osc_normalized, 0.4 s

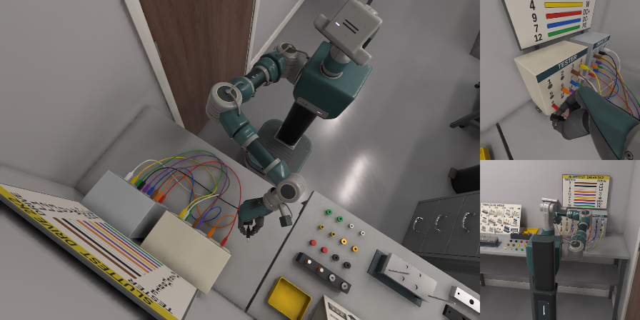R 649 59 172, 50 32 -81, 46 -88 -6, 0, tips 16 37 124, 16 58 125, 7 45 63, -10 42 56, -22 42 51. Base. Camera 704 -1 1003, -28 -11 -95, -55 84 6

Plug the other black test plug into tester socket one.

[0.120, -0.235, 0.085, 0.011, 0.043, -0.590, 1.00, -0.001, -0.021, 0.011, -0.004, 0.019, 0.007, 0.000, 0.000, 0.000, 0.000, 0.000, 0.000, 0.000, 0.000, 0.000, 0.000, 0.000, 0.000]
